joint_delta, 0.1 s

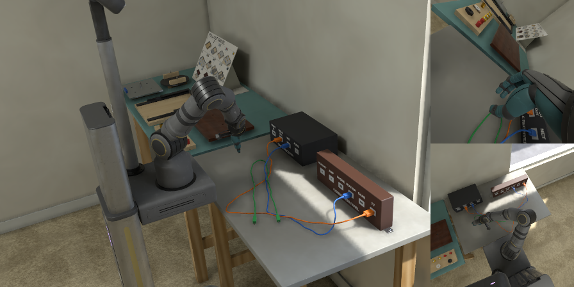R joints 59 41 72 137 -26 8 -47, 373 154 100, 10 0 -99, 32 95 4, 24, tips 12 21 104, 20 58 106, 6 58 106. Torso joints 574. Base. Camera -292 -1544 1080, 28 84 -46, 92 -37 -12

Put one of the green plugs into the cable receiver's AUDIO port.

R595473497513516481516501t500500500i500500500m500500500
